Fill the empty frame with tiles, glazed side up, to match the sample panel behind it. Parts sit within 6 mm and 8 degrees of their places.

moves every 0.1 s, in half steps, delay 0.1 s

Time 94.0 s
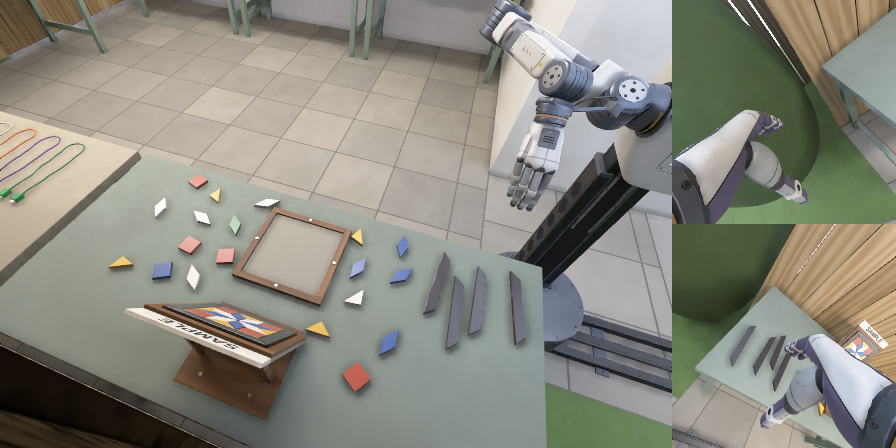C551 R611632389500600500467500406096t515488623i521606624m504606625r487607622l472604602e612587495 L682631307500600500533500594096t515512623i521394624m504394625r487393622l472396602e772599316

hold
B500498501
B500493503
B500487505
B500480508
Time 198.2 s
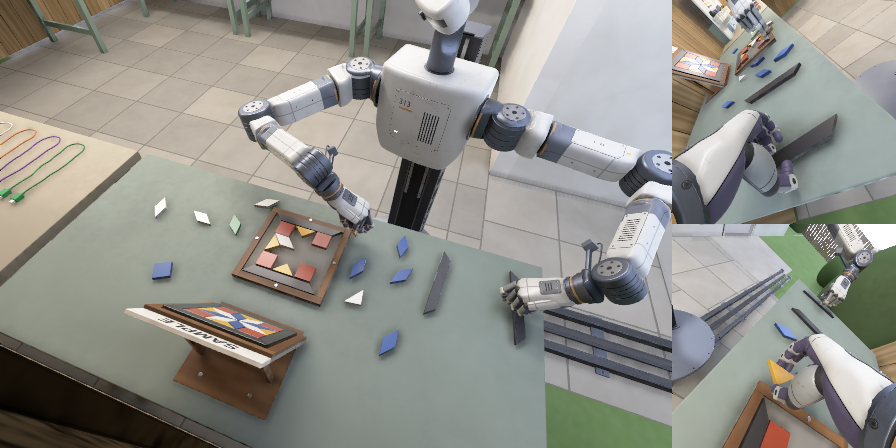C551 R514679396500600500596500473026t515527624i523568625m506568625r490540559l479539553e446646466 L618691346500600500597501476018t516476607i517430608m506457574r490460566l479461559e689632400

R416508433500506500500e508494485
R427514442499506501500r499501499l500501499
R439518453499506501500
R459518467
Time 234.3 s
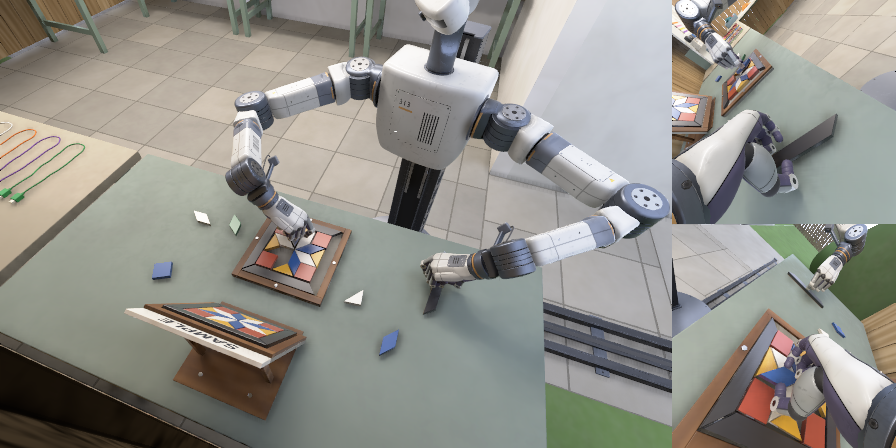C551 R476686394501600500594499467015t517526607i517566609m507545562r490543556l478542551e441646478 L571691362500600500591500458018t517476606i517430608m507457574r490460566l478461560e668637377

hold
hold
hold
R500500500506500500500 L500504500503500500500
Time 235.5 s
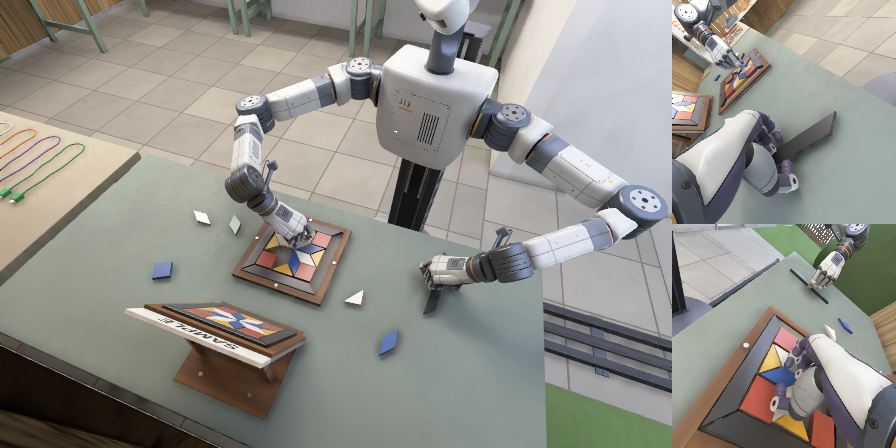C551 R476690393501600506594501467015t517526607i517566609m507545562r490543556l478542551e442647475 L571693362500600501591500458018t517476606i517430608m507457574r490460566l478461560e667638377

hold
R500500500
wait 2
Rt500503499i501496498 Lt500495500i500505500
Rt500500499i500499500
Rt500498500i500502500 Li500505500
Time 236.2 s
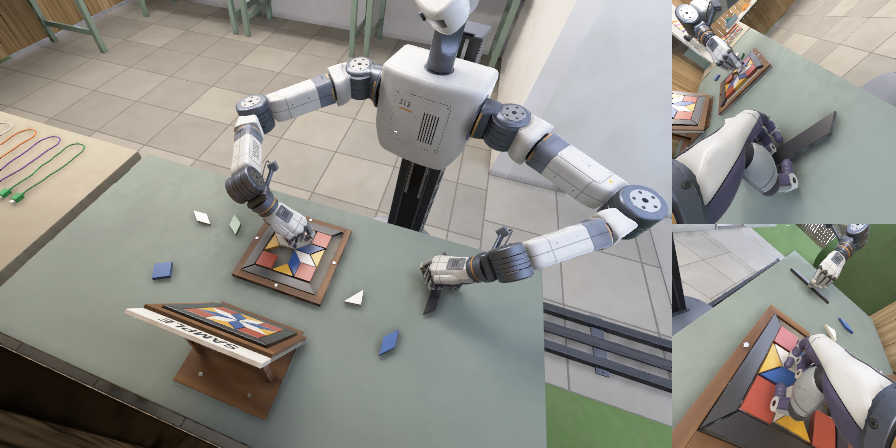C551 R476690393501600506594501467015t517525607i517566609m507545562r490543556l478542551e442647475 L571693362500600501591500458014t517474607i517432608m507457574r490460566l478461560e667638377

Rt499495501i499505500 Li501505500
Rt499494500i499509499m500499503r500499502l500499501 Lt500503500i501505500
Rt499497499i499506499m500499506r500496504l501498505 Lt500504500i501505500
Rt500499499r500499505l500499504 Lt500500499i500501499
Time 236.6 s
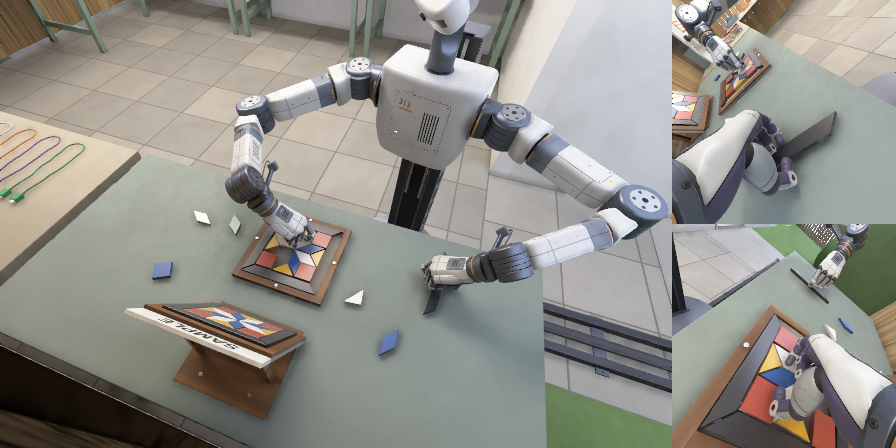C551 R476690393501600506594501467024t516520607i516573608m507545564r490542557l478541551e442647475 L571693362500600501591500458011t517473607i518438608m507457574r490460566l478461560e667638377

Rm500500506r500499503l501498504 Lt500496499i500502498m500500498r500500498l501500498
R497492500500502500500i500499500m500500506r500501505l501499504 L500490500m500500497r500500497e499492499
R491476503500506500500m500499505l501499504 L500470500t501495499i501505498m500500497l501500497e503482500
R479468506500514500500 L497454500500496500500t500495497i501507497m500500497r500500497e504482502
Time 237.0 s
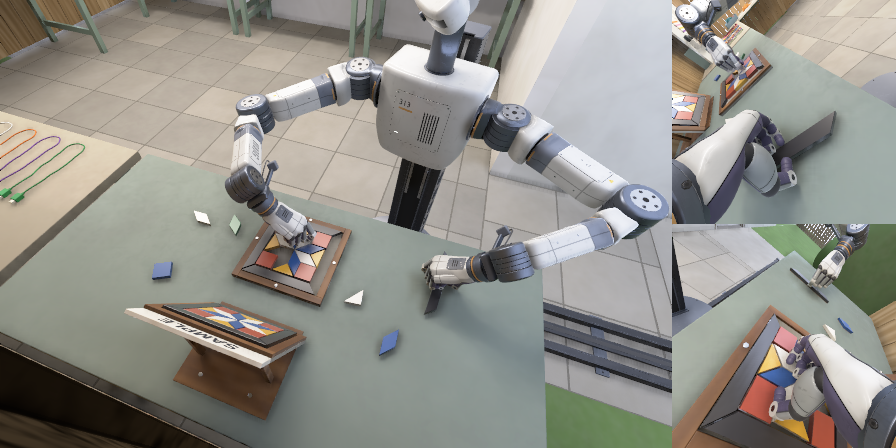C551 R476689393501600506594501466024t517520606i516574608m507544572r490541563l479539557e442647475 L571692362500600501591500458010t517472607i518437608m507457572r490460564l479461558e667637377

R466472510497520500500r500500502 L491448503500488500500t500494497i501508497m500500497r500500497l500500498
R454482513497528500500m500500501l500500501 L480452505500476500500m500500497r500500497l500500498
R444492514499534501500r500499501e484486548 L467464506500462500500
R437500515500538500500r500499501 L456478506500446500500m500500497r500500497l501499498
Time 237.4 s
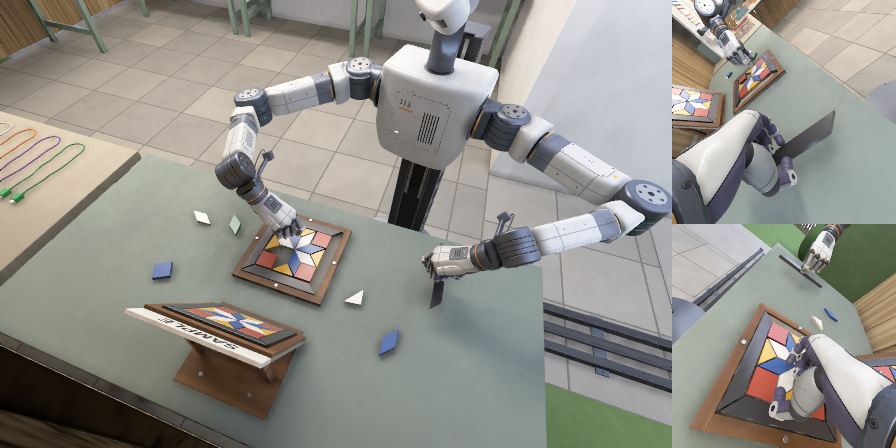C551 R468684395502600505587501451023t517520606i516573608m507543574r490541565l479539559e440645481 L569682362500600501595500469009t518472607i518437608m507457569r490460561l479460555e668634377

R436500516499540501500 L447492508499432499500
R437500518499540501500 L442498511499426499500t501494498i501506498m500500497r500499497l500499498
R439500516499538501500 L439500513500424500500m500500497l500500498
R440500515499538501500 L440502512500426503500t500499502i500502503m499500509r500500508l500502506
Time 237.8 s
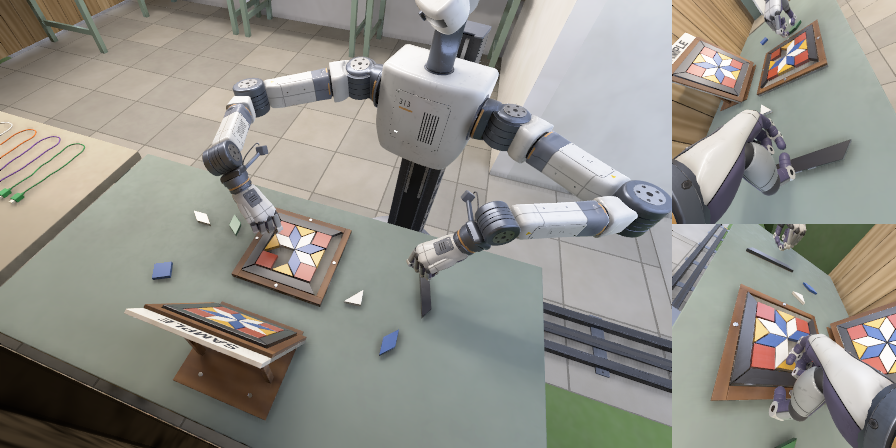C551 R455684399502600504570501429023t516520606i516573608m507543574r490540566l479539560e438643491 L558680364501600500599499515000t518465604i519446605m507457565r490460558l479459553e664632375

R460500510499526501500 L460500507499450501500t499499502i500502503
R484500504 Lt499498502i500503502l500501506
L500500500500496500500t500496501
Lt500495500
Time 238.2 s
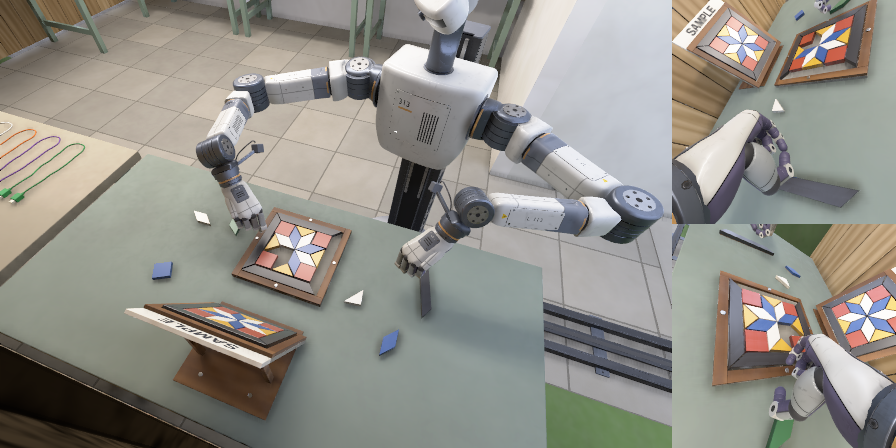C551 R448684400503600503559500419023t516520606i516573608m507543574r490540566l479539560e437643497 L551680365500600500590500543000t517463606i519448608m506457574r490460566l479461559e656632370

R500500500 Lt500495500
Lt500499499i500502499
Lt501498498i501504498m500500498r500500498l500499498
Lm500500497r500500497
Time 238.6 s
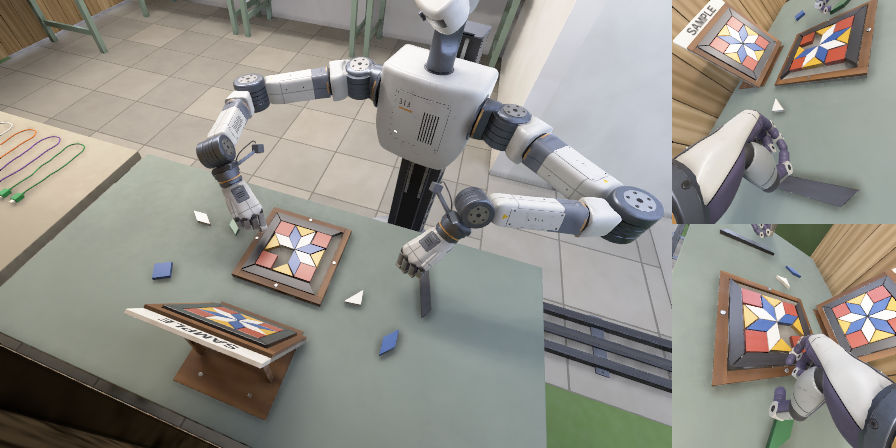C551 R448684400502600503559501419023t516520606i516573608m507543574r490540566l479539560e437643497 L551681365500600500590500543000t517460607i519448609m506457574r490460566l479461559e657632370

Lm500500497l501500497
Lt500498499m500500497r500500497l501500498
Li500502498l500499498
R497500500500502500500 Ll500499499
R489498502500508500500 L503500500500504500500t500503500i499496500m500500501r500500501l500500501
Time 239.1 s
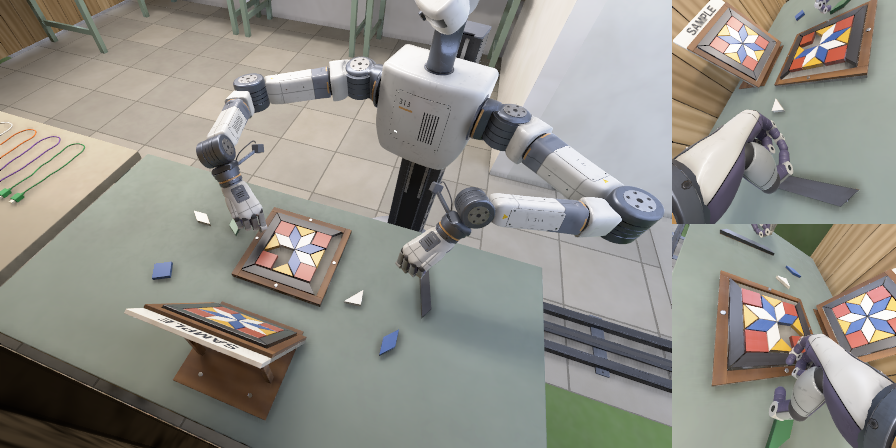C551 R448684400502600503559501419023t516520606i516573608m507543574r490540566l479539560e437643497 L551681365500600500590500543000t518460606i519449608m506457570r490460562l479460556e657632370

R474496508500516500500 L507502499500510500500t499511500i498486500m500500502r500500502
R453494514499530501500 L513504496500518500500t499513499i498482500m500501503r500499503l500500502
R431492517499542501500 L517506495500524500500t499512501i498485500m500500502r500500502l500500502
R411488522499554501500 L521506494500532500500t500508501m500500502r500500502
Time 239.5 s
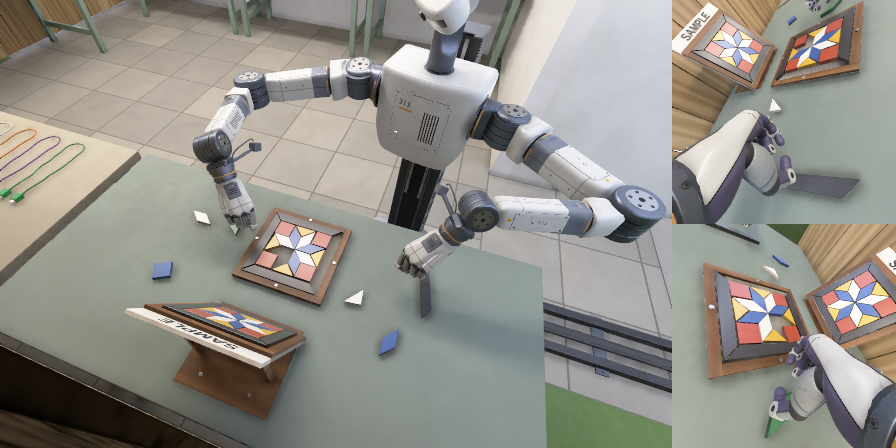C551 R441683402502600502546501411023t516520606i516573608m507543574r490540566l479539560e436642501 L553681365500600500594500534010t517471606i517434608m506458572r490459564l479460557e658633371

R397486525499562501500 L524508494500536500500t501503501m500499502l500500501
R392484527498566504500 L527514494500538500500t500501500l500500501
R396486526498566504500e500482533 L527520494500538500500
R409488522500558503500e499480520 L524528494500534500500l500501501
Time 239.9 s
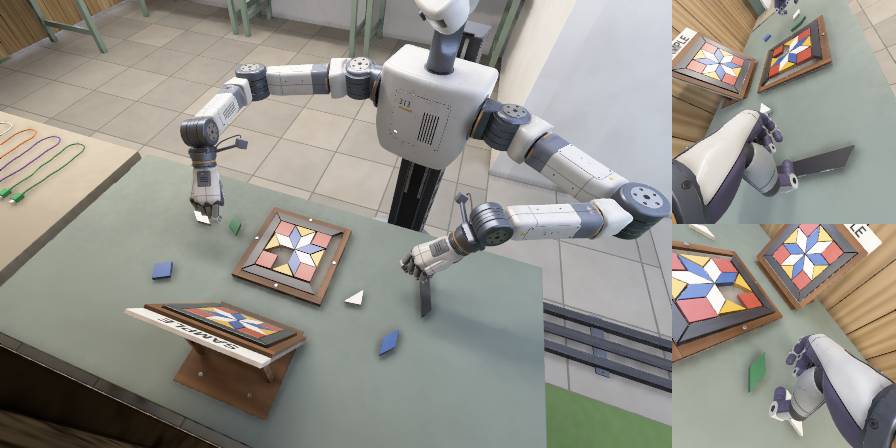C551 R420680407501600500503500400023t516520606i516573608m507543574r490540566l479539560e436640509 L558683364500600500600500510018t517476607i517430608m506457574r490460566l478460559e663634374

R426490517500546503500e501490513 L519534494500528500500
R447492514500532503500e500496506 L514532495500520500500
R469496507500520503500 L509524497500512500500
R486500505501510501500 L504514499500506500500
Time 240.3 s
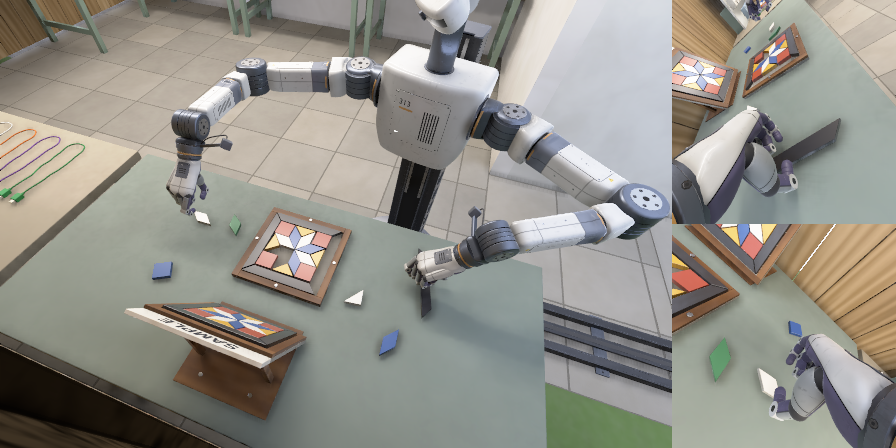C551 R407678411500600500474500404023t516520606i516573608m507543574r490540566l479539560e436637512 L562690363500600500600500492018t516476607i517430608m506457574r490460566l478461560e665635375

hold
hold
R501500499500500500500
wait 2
L500504503
L500508503
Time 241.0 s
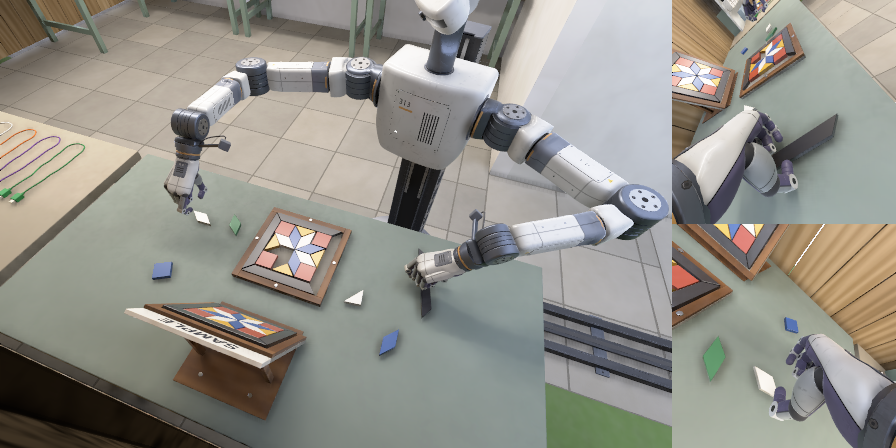C551 R406678411500600500471500404023t516520606i516573608m507543574r490540566l479539560e436637512 L562691362500600500600500490018t516476607i517430608m506457574r490460566l478461560e665636375

L501512501
L500512500
L500508500
L500504500
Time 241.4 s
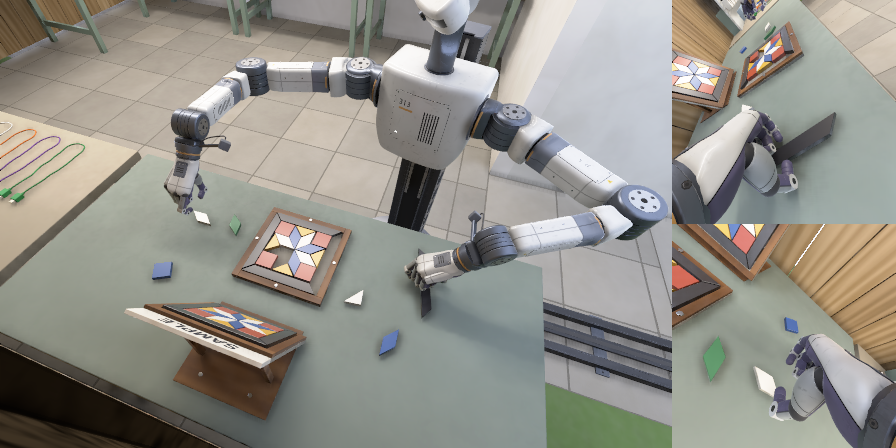C551 R406678411500600500471500404023t516520606i516573608m507543574r490540566l479539560e436637512 L562693363500600500600500490018t516476607i517430608m506457574r490460566l478461560e665637376

hold
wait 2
R500502500 Lt501495500i501505500
R500504500
R500508500 Li501505500
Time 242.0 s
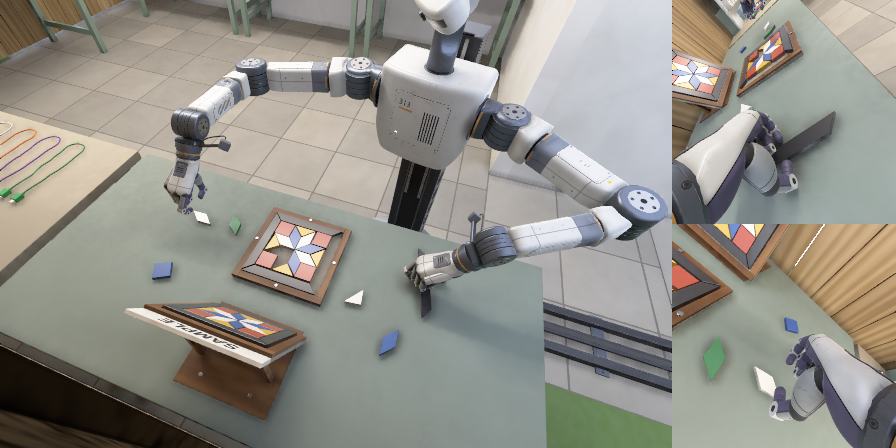C551 R406678411500600500471500404023t516520606i516573608m507543574r490540566l479539560e436637512 L562693363500600500600500490016t517475607i517430608m506457574r490460566l478461560e665637376

R500514500 Li500505500
R500522500 Li500505500
R500530500 Lt499504500i500505500
R499538501 Lt500501499i500502499
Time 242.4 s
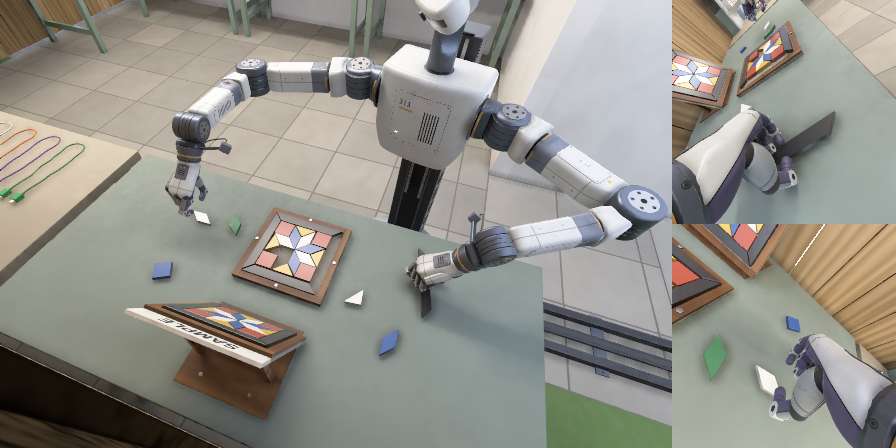C551 R406681411500600500471500404023t516520606i516573608m507543574r490540566l479539560e436638512 L562693363500600500600500490010t517471607i518436608m506457574r490460566l478461560e665637376

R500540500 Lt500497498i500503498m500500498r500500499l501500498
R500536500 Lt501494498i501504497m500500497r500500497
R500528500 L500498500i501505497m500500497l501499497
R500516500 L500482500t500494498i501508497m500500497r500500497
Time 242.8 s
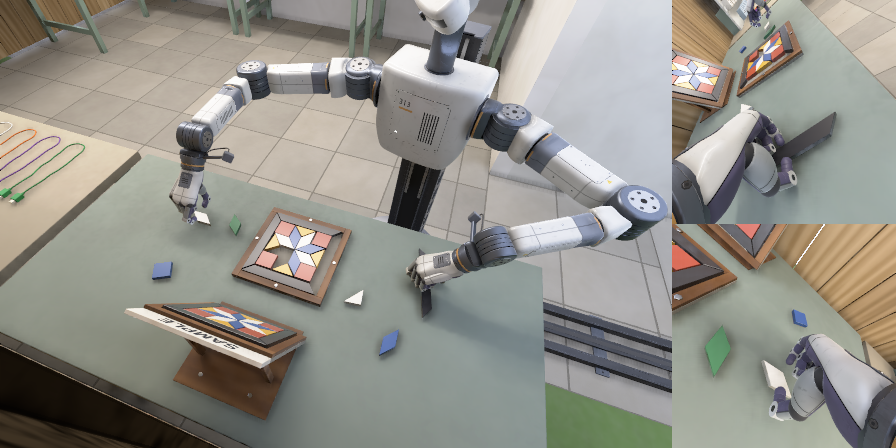C551 R406689411500600500471500404023t516520606i516573608m507543574r490540566l479539560e437640513 L562693363500600500600500490010t517472607i518437608m506457573r490460565l479461558e665637376

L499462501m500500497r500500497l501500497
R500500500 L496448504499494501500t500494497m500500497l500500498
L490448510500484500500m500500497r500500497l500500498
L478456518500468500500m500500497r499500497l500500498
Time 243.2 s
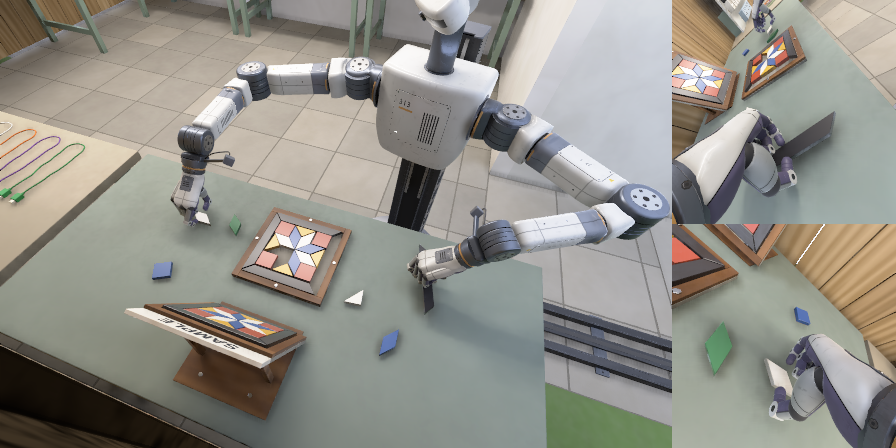C551 R406691411500600500471500404023t516520606i516573608m507543574r490540566l479539560e437641513 L562687363500600500600500491010t518472608i518437608m506457569r491460561l479461555e665635376

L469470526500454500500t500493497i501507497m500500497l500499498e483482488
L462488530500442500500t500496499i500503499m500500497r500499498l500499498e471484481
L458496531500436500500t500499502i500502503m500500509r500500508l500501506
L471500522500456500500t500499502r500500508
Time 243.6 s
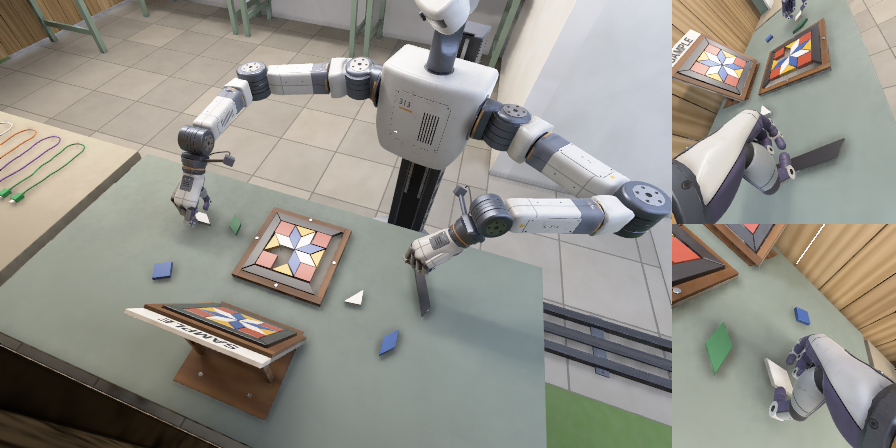C551 R406691411500600500471500404023t516520606i516573608m507543574r490540566l479539560e437641513 L556681368500600500598500521000t518465604i519445605m506457565r490460558l479460553e662632374

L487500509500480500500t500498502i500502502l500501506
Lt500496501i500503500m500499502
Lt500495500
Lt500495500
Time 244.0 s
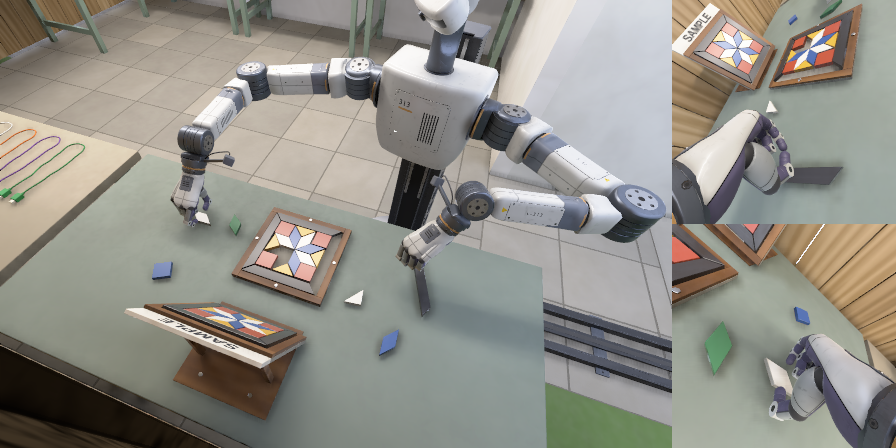C551 R406691411500600500471500404023t516520606i516573608m507543574r490540566l479539560e437641513 L552680370501600499591500540000t518462607i519447608m506457574r490460566l478461559e657632371

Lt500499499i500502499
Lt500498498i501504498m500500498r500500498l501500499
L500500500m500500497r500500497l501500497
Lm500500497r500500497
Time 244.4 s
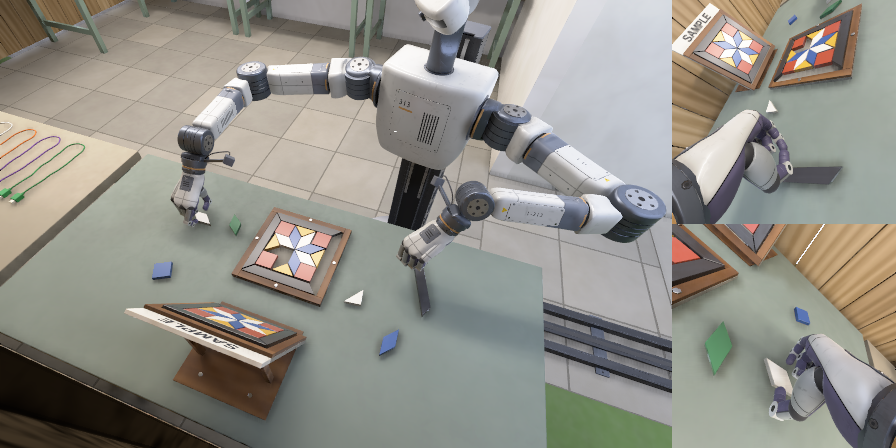C551 R406691411500600500471500404023t516520606i516573608m507543574r490540566l479539560e437641513 L552680370501600500592500540000t518460606i519449608m506456573r490460565l479461559e657632371

Lm500500497r500500497
Ll500500499
R500486500 L501500499500504500500t500500499i500500499l500499499
R500466500 L506502495500510500500t500506501i499492500m500500502r500500502l500500501
R500454500 L513510488500520500500t500513501i498484500m500501503l500500502
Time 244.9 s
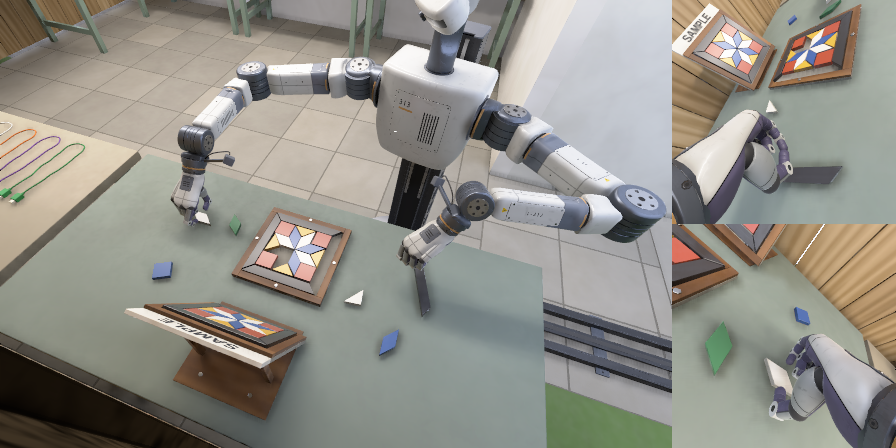C551 R406690411500600500471500404023t516520606i516573608m507543574r490540566l479539560e437641513 L552680370501600499592500539000t517461606i520449608m507456569r490460562l479461556e658632371

R500454500 L522520480501532501500t500512499i498483500m500501504
R501462499 L525530477501540501500t499510500m500500502r500500502l500500502
R501472499 L526536475501542501500i499495500m500499502r500500502
R500482500 L522538480500536500500
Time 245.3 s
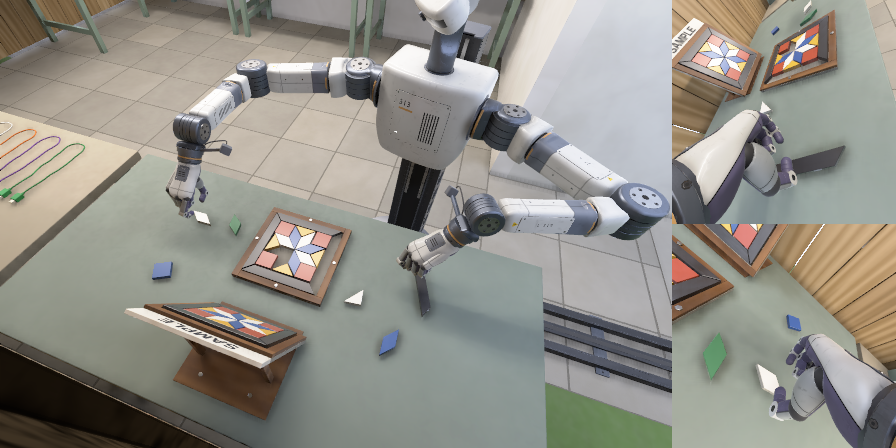C551 R406681411500600500471500404023t516520606i516573608m507543574r490540566l479539560e436639512 L556684367500600500598500520013t517473606i517432608m507457573r490460564l479461558e662633374

R499488499 L513530485499524501500
L507520493500512500500
R500498500 L503510497500506500500
hold
